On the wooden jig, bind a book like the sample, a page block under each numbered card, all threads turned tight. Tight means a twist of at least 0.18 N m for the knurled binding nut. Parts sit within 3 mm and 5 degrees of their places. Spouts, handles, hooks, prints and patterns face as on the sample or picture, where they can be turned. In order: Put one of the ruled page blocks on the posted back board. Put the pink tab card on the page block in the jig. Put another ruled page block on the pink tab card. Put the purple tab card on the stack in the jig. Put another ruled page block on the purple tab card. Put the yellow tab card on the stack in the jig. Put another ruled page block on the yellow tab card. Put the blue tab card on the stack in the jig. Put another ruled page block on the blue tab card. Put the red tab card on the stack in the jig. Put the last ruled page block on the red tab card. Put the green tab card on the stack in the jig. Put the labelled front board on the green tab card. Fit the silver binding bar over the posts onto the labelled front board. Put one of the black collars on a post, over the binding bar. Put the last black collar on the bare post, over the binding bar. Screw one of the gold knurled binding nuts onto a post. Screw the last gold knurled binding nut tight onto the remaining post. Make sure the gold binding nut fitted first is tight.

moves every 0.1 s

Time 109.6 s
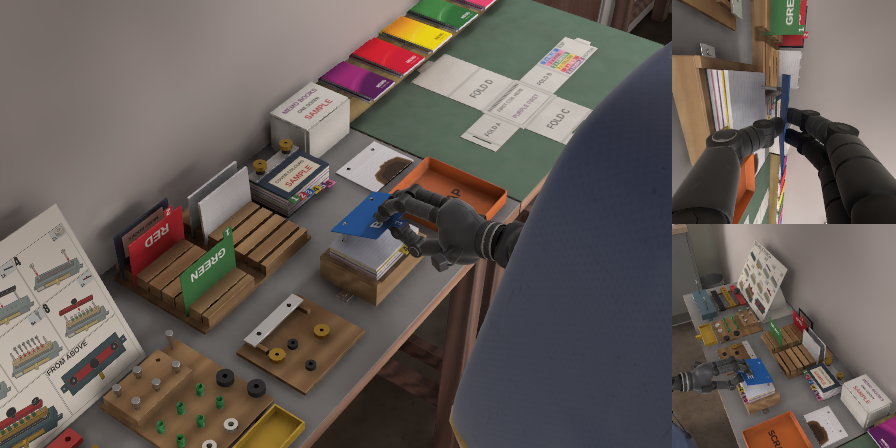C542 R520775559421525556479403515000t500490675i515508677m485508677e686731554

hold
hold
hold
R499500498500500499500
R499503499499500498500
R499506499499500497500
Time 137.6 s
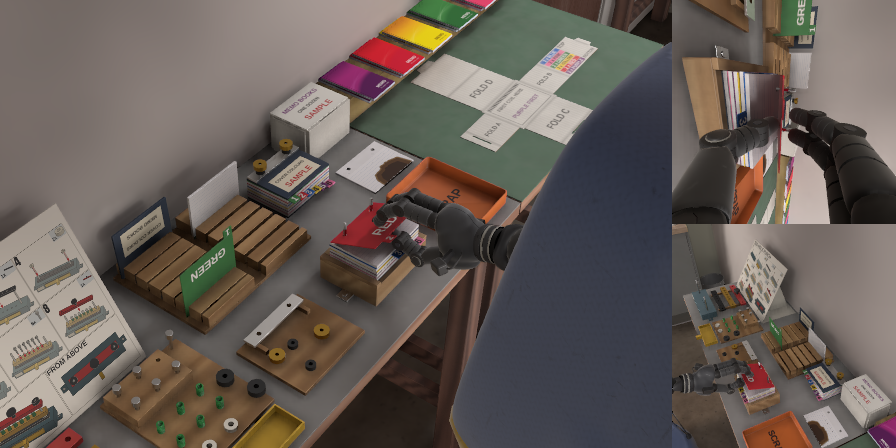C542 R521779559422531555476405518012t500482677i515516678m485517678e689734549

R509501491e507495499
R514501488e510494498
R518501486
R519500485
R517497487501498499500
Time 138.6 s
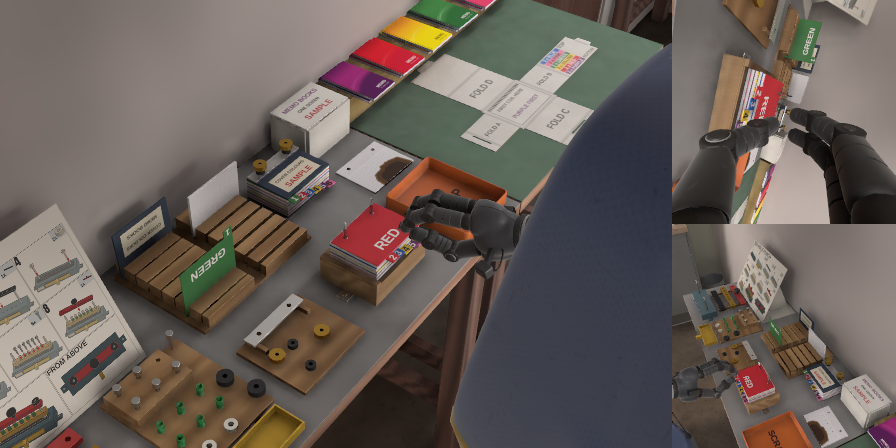C542 R530771551414533539462408493012t500482677i515516678m485517678e702717554

R483477509517473487500
R476483512517473487500
R471488515516474488500
R468491516516474488500
R465494517515475487500
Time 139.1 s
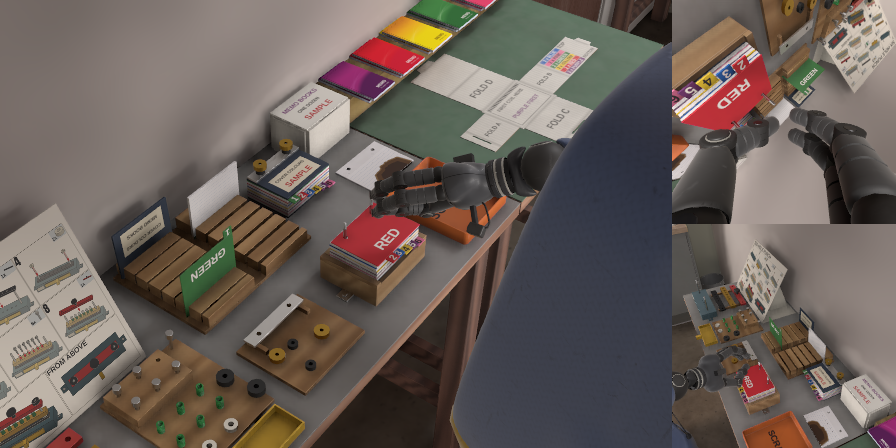C542 R516765557411543511458426448012t500482677i515516678m485517678e698699568

R462495519516475487500
R460496520516475487500
R459496520516475487500
R457496519516474487500
R456496519517474486500e430482535
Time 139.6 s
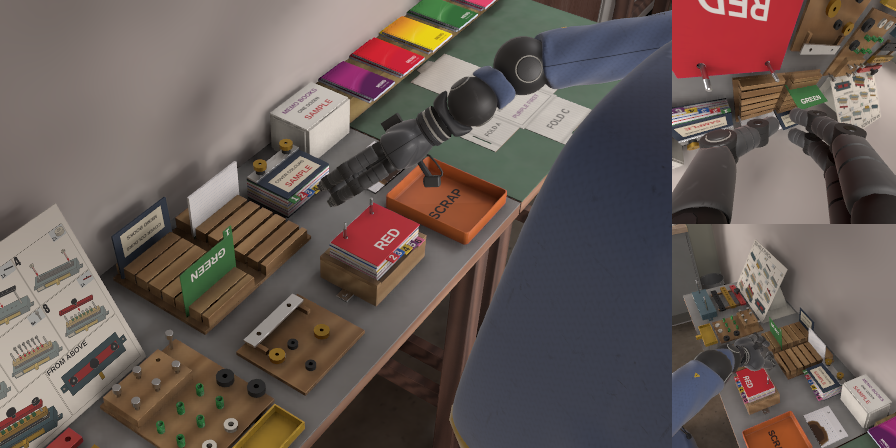C542 R495765567422562488476454414012t500482677i515516678m485517678e673695583

R456497519518473486500
R454496520519473486500
R454496519518473486500
R454496518518474486500
R454496518519474486500
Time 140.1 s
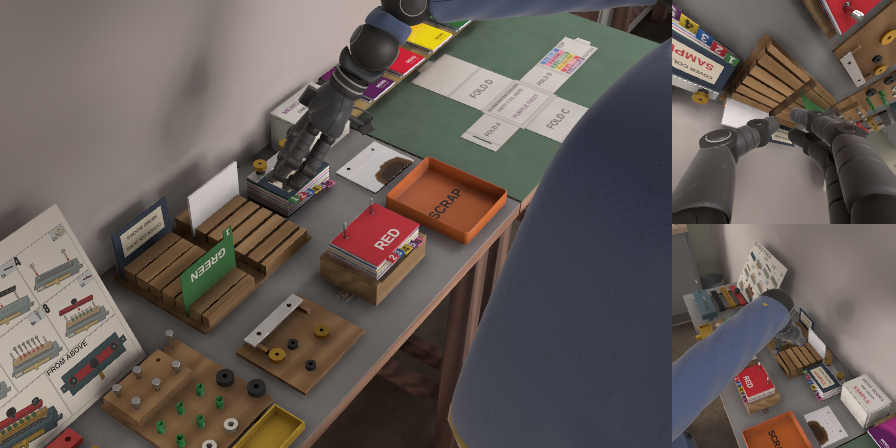C542 R473765577447582480515486402012t500482677i515516678m485517678e631683597

R456497517519475486500e406461507
R457497516518475486500
R458497515518476487500
R459498514518475487500
R461500513518475487500
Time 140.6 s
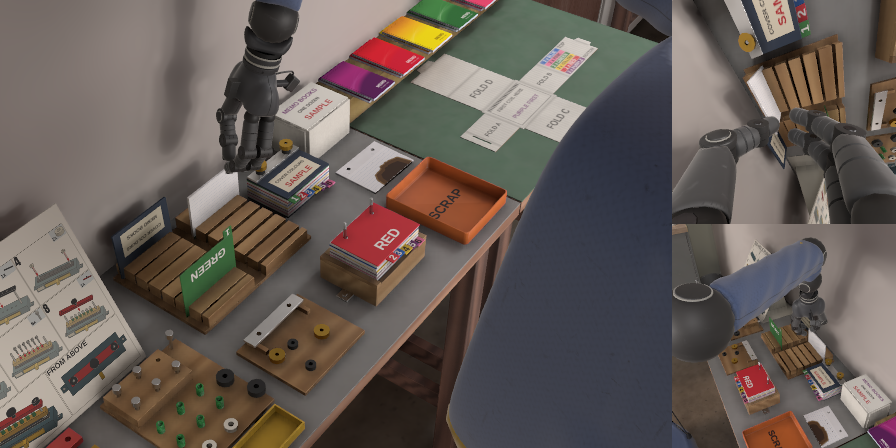C542 R451765586474596490557507418012t500482677i515516678m485517678e585663595

R466504511518476488500
R474510507516478489500
R484514504513483491500
R493518501509490495500
R498518499505495498500
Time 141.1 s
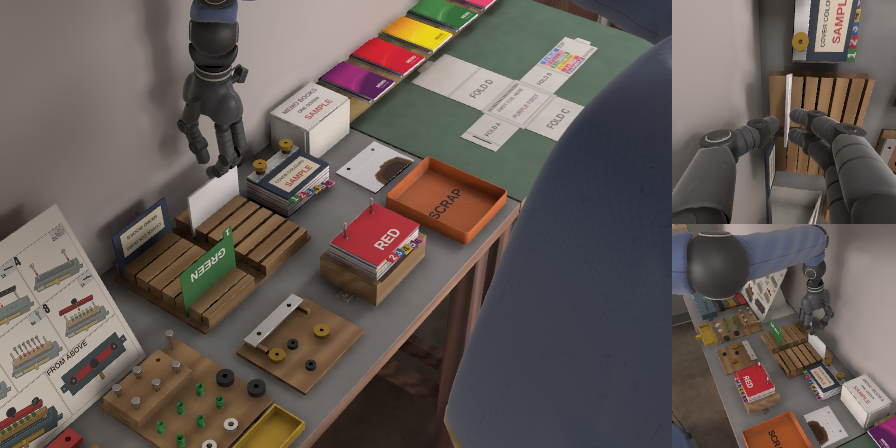C542 R442771590489599505580512441012t500482677i515516678m485517678e556655584

R500513498
R500507498501499500500
hold
hold
hold
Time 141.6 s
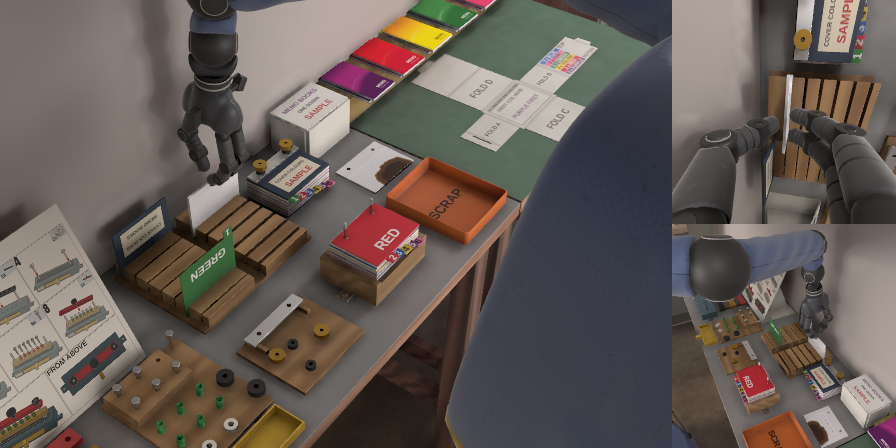C542 R442774590490599506581512442012t500482677i515516678m485517678e555657583

hold
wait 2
R499502499
R499505499
R499511499
R500516499
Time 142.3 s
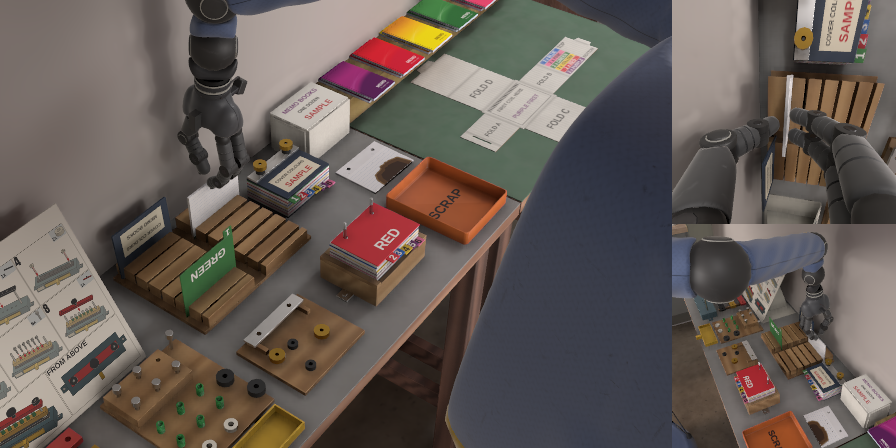C542 R442777590490599506581512442012t500482677i515516678m485517678e554659583

R501519498500500499500
R501517498t500504500i500495500m500495500
R501513497t500505500m500494500
R501508497t500505500i500495500m500494500
Rt500505500i500494500m500494500
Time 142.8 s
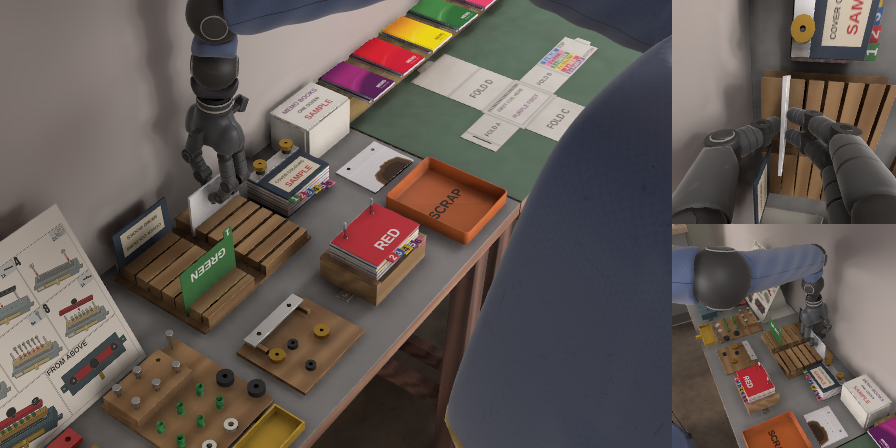C542 R443785590491599506581511442003t500486677i515512678m485512679e553664581

Rt500501500i500498500m500499500
Rt500511495i500492496m500491496
Rt500522489i500484492m500483492
Rt500529483i500478489m500477488
Ri500479489
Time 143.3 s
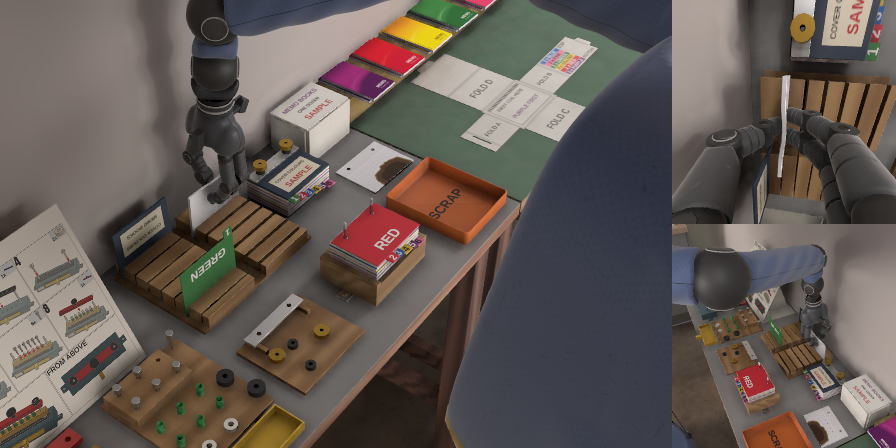C542 R443785590491599506581511442000t500489676i515510678m485510678e553664581

Ri500478489m500477488
R500493498t500527485
R500485499
R500472499e500484502
R500460499e501478503
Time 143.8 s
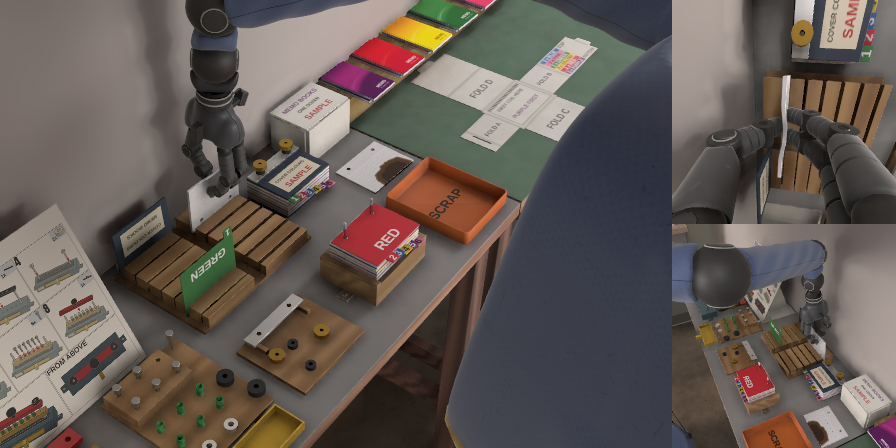C542 R443780590490599506581511442000t500489676i515510678m485510678e554660582

R500450498499501500500e502474504
R501448498498502501500e505473505
R505455498495507503500e516482509
R511465496491513506500e530493515
R522483492487519509500e549509522
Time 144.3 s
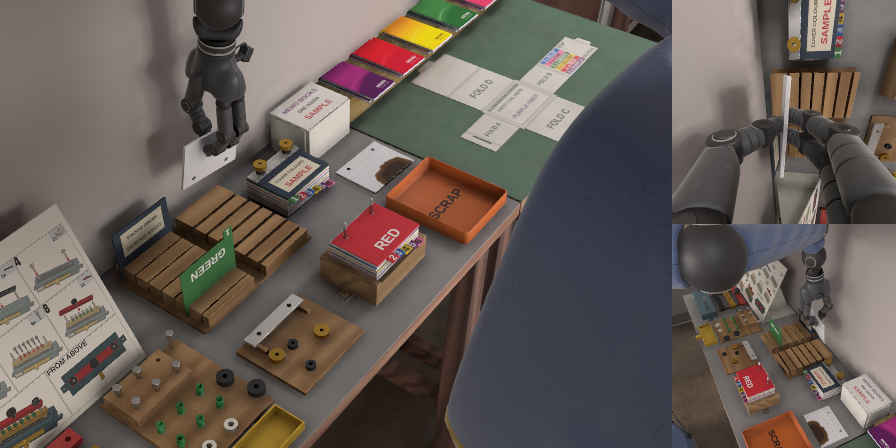C542 R445757589486599501574511434000t500489676i515510678m485510678e563649588

R530491490484523511500e565520525
R535498487481525513500e578533524
R536500485481525513500
R536500485481525513500
R537501483481526514500
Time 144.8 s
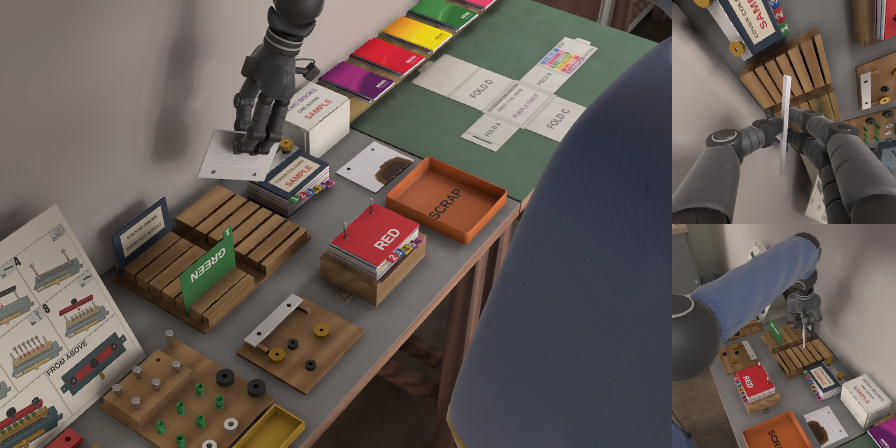C542 R461755583462591483538499408000t500489676i515510678m485510678e601663599

R539502484480527514500
R540502483480528515500
R540502483480528515500
R540502482479528515500
R539502482480527515500e585531474
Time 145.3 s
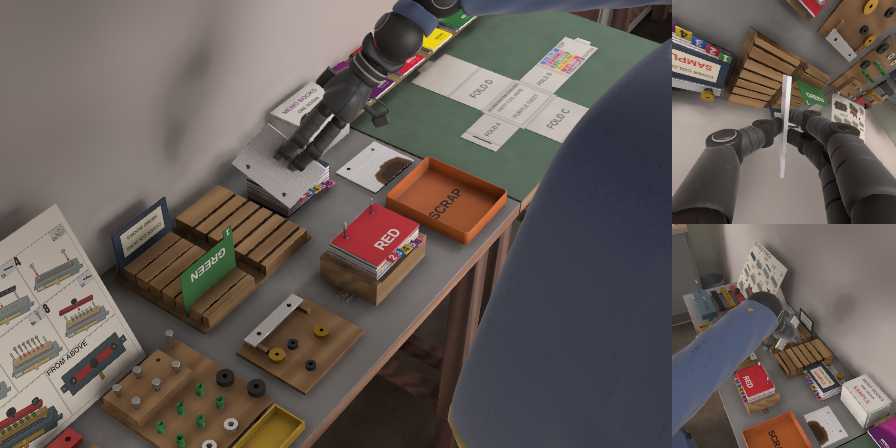C542 R480755575432571482494470405000t500489676i515510678m485510678e646684595

R538502482480527515500e580525471
R537502482481527515500
R537503482481526514500
R535502483482525514500
R534502483483525514500
